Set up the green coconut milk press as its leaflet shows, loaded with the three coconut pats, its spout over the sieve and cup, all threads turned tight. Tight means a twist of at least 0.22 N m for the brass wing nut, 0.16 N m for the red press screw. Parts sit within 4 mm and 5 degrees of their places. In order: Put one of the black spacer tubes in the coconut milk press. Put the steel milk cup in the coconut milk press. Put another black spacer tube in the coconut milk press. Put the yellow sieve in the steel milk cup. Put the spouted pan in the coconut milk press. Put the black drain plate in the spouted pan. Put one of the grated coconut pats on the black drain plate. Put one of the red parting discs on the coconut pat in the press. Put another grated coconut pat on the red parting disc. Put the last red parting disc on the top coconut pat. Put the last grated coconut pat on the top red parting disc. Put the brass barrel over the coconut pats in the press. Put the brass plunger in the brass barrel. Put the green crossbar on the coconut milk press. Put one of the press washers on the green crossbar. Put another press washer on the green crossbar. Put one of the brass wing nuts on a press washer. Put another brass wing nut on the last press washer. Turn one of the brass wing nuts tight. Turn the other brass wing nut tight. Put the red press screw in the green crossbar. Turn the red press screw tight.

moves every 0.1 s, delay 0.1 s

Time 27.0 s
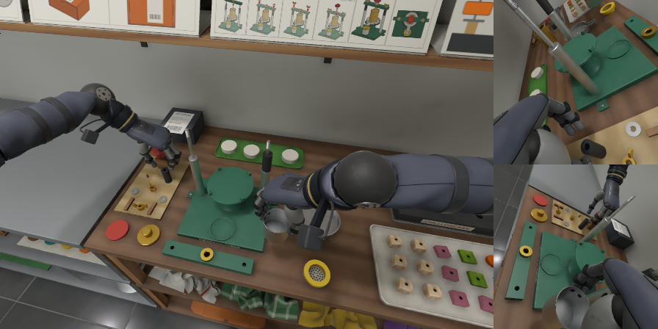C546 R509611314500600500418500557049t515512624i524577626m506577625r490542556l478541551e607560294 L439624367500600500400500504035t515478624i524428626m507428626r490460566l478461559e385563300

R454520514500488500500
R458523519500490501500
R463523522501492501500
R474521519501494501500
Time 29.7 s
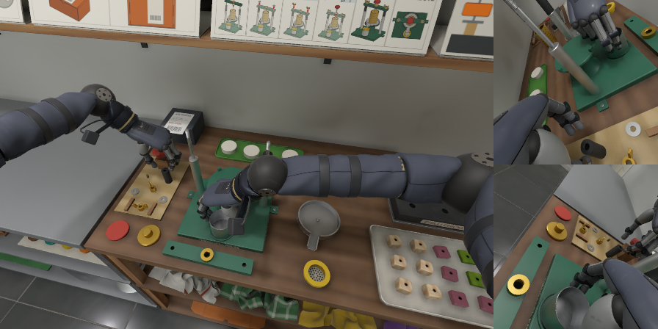C546 R483630326500600500407500538065t515505625i524586626m506585626r490541558l478541553e584570306 L439624367500600500400500504035t515478624i524428626m507428626r490460566l478461559e385564300

Rr500500508
Rr499501507l500499504
Rr499501506l500500502
hold
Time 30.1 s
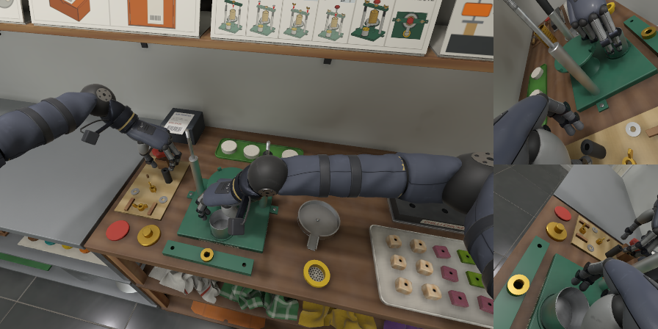C546 R483630326500600500407500538069t515504624i524589626m506589626r490540567l478539558e584570306 L439624367500600500400500504035t515478624i524428626m507428626r490460566l478461559e385564301

hold
Rl501500501
Rr500501501
hold
Rr501500499
Rr501499498
R500500500r501499497 L500501500
R501491500r500499497 L501508500
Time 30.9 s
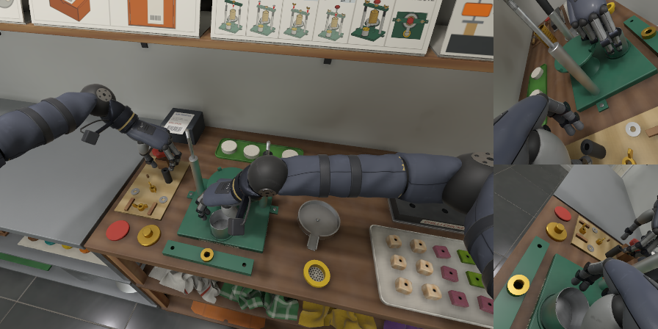C546 R483630326500600500407500538069t515504624i524589626m506589626r490540569l479539560e584570306 L439625367500600500400500504035t515478624i524428626m507428626r490460566l478461559e385564301

R502481498r500500498 L501516501t500496500i500506500m500505500
R510476491500502500500r500500498 L501518501t500495500m500506500
R520476483501503500500 L501515500i500507500m500506500
R532482477500503500500 L501508499t500496500i500507500m500506500
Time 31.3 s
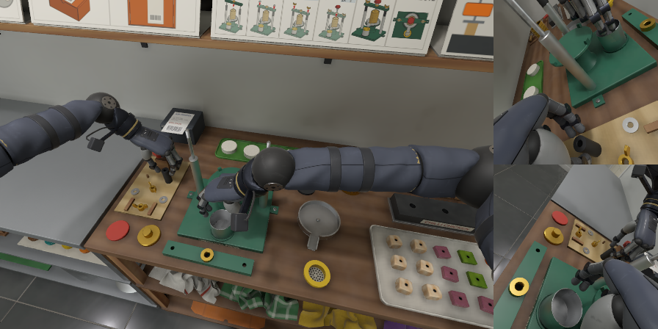C546 R488621322500600501408500540069t515504624i524589626m506589626r491540567l479539560e590565304 L440632367500600499400500504025t515474624i524434626m507433626r490460566l478461559e387567301

R541489475500502500500m500501500 Lt500496500i500507500m500506500
R546496477500502500500 L500500500t500496500i500507499m500506499
R548500479 Lt500496500i500507499m500506499
R547504480499501500500 Lt500501500i500502500m500506500
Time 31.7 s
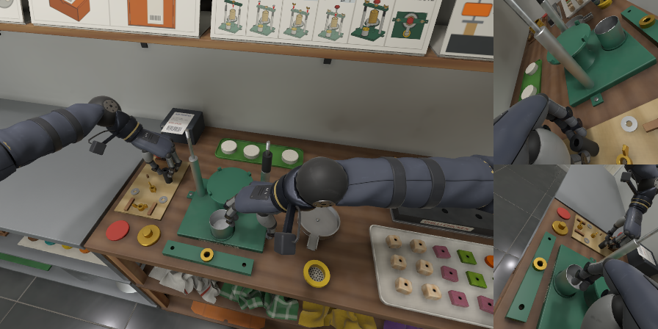C546 R507618313500600501410499543070t515504624i524589626m506589626r491540566l479539560e608563293 L439632367500600500400500504016t515471625i524441626m507440625r490460566l478461559e387567301

R547507480499502500500t500499500i500501500 Lt500493498i499503499m500502499
R546512481499503500500 Lt501486496i498505498m499504498r500500497l501499498
R544517482499503499500 Lt501485496
R540522482499504499500 Li499506498m499505498r500500497l501499497
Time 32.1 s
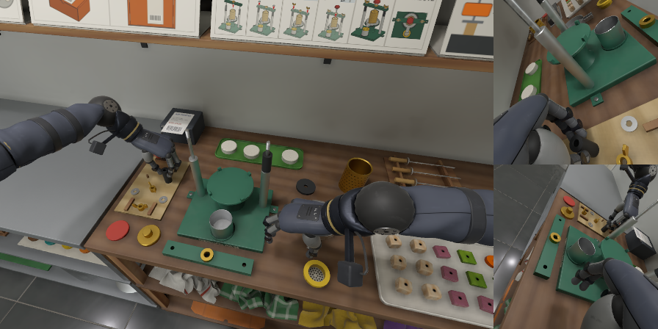C546 R527623304500600500411500546071t515504624i524590626m506590626r491540566l479539560e625564273 L439632367500600500400500504014t515470624i523442626m506440626r490460564l479460558e387567301

R536524484500505500500m500501500 Li499507498r500500497
R527522487500505500500 Ll500500498
R517517492500504500500 Lr500500497l500500498
R508510496500503500500
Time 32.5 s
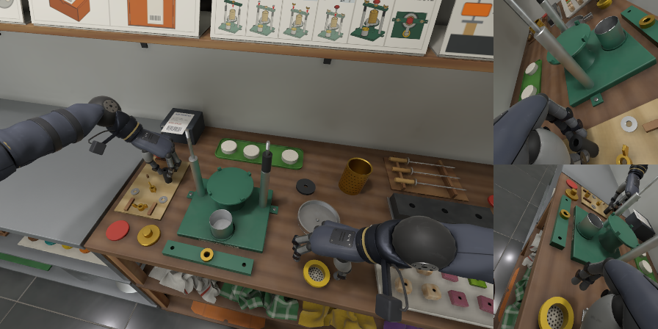C546 R539632299500600501415499552071t515504624i524590626m506590626r491540566l479539560e632566258 L439632367500600500400500504014t514470624i524442626m506440626r490460561l479460555e386567301

Lm500506497r500499497l500499498
R500500500
Lt502488497r500499498l500499498
L500498500
L500490500r500499498l500499498
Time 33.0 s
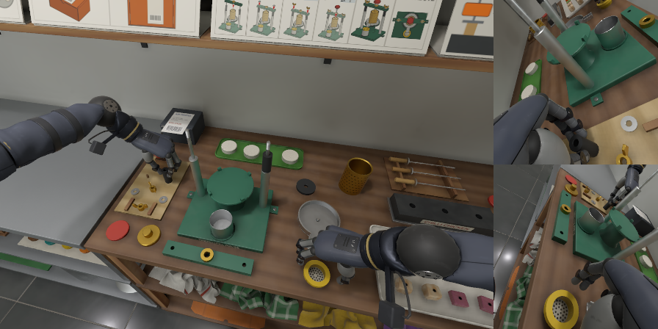C546 R540633298500600501415499553071t515504624i524590626m506590626r491540566l479539560e633566257 L439632367500600500400500504014t514470624i524442626m506441625r490459558l478459552e387567301

L501480500e497490499
L504470499501499500500e495485498
L509463498m500505498r499498499e495483497
Re500496502 L513456497500498500500
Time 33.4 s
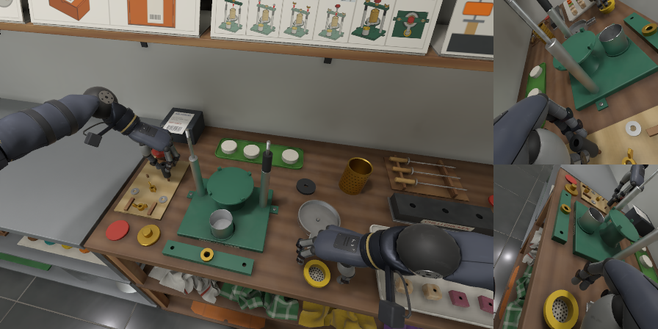C546 R540633298500600501415499553071t515504624i524590626m506590626r491540566l479539560e633566257 L441622367500600501400500503014t515470624i524442626m506441625r490458556l478458551e385561300

L516451496499498500500
L518449495
L519449494500498500500
L520449494
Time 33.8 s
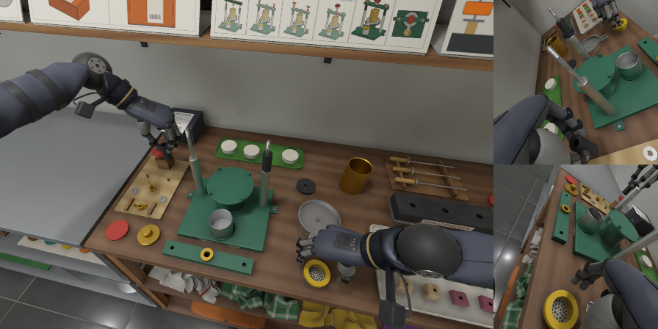C546 R539633298500600501415499553071t515504624i524590626m506590626r491540566l479539560e633565257 L448601365500600500400500501014t515470624i524442626m506441625r490457556l478458551e385553301

L519450492500498500500e505479504
L519451490499498500500e506478504
L520452488500497500500e505479502
L523457484500496500500e504480500
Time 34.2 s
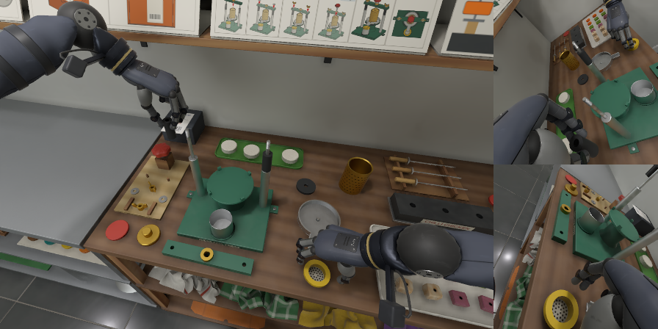C546 R539633298500600501415499553071t515504624i524590626m506590626r491540566l479539560e633565258 L456579361500600500400500497014t515470624i524442626m506441625r490457556l478458551e387544302

L525465481500495500500
L522483483500493499500
L516499487500493499500
L508505494
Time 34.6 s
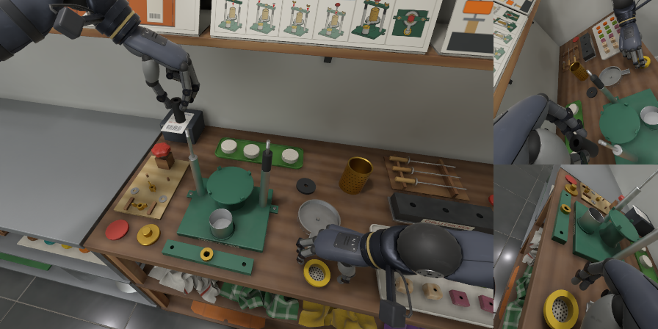C546 R539632298500600501415499553071t515504624i524590626m506590626r491540566l479539560e633565258 L466567354500600500401500489014t515470624i524442626m506441625r490457556l478458551e387540301

L502502499
hold
hold
L500501499499500500500i499508497
L499503499498500499500
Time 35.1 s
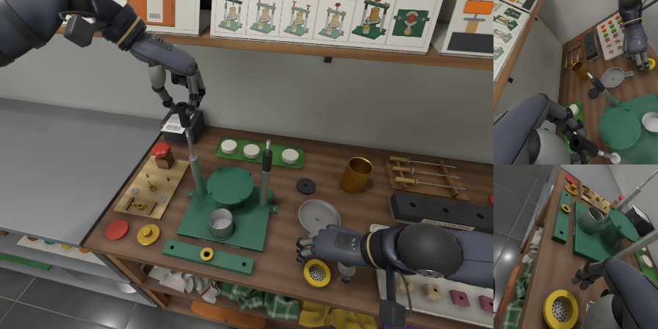C546 R539632298500600501415499553071t515504624i524590626m506590626r491540566l479539560e633565257 L467568353500600500401500487014t515470624i524442626m506441625r490457556l478458551e387540301

L498505500498500498500
L498506500
L499506500499500499500
L500505500
